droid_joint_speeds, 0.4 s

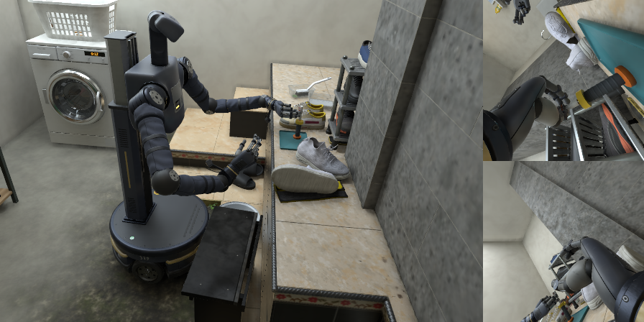R joints 41 52 -87 104 65 68 54, 463 -108 845, 16 91 37, 73 -37 58, 56, tips 15 11 125, 23 82 125, 6 82 125, -10 40 66, -21 39 60. L joints 19 33 -2 84 116 -45 -164, 667 298 811, 99 -11 5, 11 99 -6, 12, tips 8 -33 123, 23 -55 124, 2 -64 126, -10 -43 56, -22 -42 51. Torso joints 508. Base. Camera 566 -1436 1564, -8 85 -53, 99 14 6

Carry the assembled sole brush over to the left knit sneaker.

[0.00, 0.00, 0.00, 0.00, 0.00, 0.00, 0.00, 0.41, 0.000, 0.000, 0.000, 0.000, 0.000, 0.000, 0.000, 0.000, 0.000, 0.000, 0.000, 0.000, 0.000, 0.000, 0.000, 0.08, 0.14, -0.11, 0.09, -0.13, 0.07, 0.25, 0.68, 0.013, 0.018, 0.006, 0.003, -0.029, 0.001, 0.009, -0.008, 0.000, 0.001, 0.006, 0.016, 0.001, 0.006, 0.015, 0.000, 0.000, 0.000, 0.000]
